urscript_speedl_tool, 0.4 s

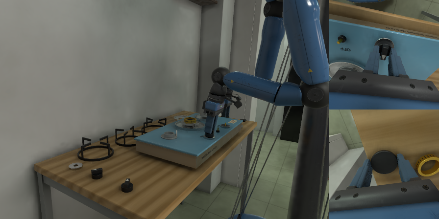R 425 377 1546, 0 100 0, -55 1 -84, 58. L 195 285 927, -12 99 8, -55 0 -83, 24. Base. Camera 394, 0 22 98, 100 -2 0

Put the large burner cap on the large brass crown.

speedl(in_tool([-0.001, 0.008, -0.026, 0.00, 0.00, 0.00]), a=5) # right
rq_move(125) # right
speedl(in_tool([-0.004, 0.002, -0.028, 0.00, 0.00, 0.00]), a=5) # left
rq_move(191) # left
set_base([0.000, 0.000, 0.000])
